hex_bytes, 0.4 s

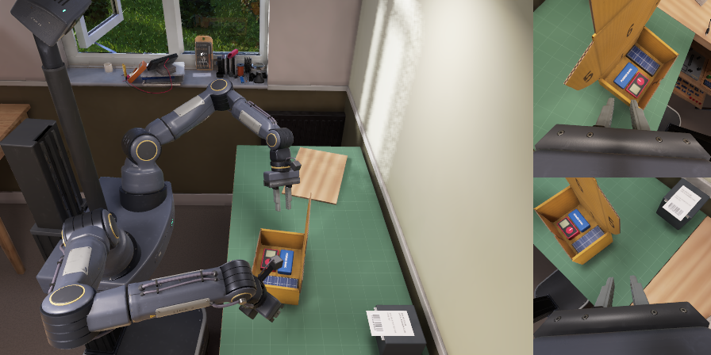R 28 890 598, 33 89 32, 74 -3 -67, 28. L 75 917 1003, 8 87 -48, -90 -14 -40, 28. Base. Camera 1078, 1 62 78, 100 -2 0

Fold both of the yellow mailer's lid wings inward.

A628E69BAB6CA9A3A6BFB7174DF649614A08CF8BE9800800800
